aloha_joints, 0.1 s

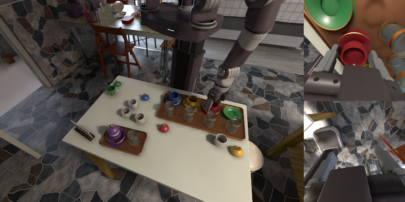R joints 53 13 34 99 0 35 -53, 277 -473 1099, 0 0 -100, 0 -100 0, 94. L joints 63 44 52 94 0 -9 16, 175 411 850, -1 -1 -100, 98 -20 0, 74. Torso joints 860. Base. Camera 732 551 1433, -44 -50 -74, -72 69 -4
[1.093, 0.767, 0.908, 1.638, 0.002, -0.161, 0.279, 0.79, 0.920, 0.218, 0.586, 1.720, 0.000, 0.618, -0.919, 1.00, 0.860, 0.000, 0.000, 0.000]

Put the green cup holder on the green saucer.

[1.064, 0.665, 0.908, 1.727, 0.007, -0.149, 0.272, 0.79, 0.920, 0.220, 0.586, 1.719, 0.000, 0.619, -0.920, 1.00, 0.860, 0.000, 0.000, 0.000]
